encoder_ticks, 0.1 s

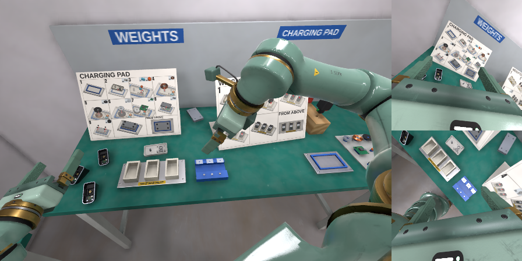R joints 73 68 -53 142 -135 107 -2, 384 -232 268, 36 18 -91, 60 -79 8, 110. L joints 19 43 -36 127 -2 -39 -98, 523 154 222, 91 -39 -9, -35 -88 31, 110. Torso joints 337. Base. Head -29 44. Camera 138 -39 576, 63 -34 -70, -48 -88 0
2882,2826,1443,3669,516,3270,2021,110,2269,2542,1641,3491,2020,1603,936,110,337,0,0,2048,1723,2554

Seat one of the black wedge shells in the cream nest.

2881,2827,1444,3669,517,3269,2021,110,2385,2578,1503,3476,2188,1445,918,110,337,0,0,2048,1724,2554
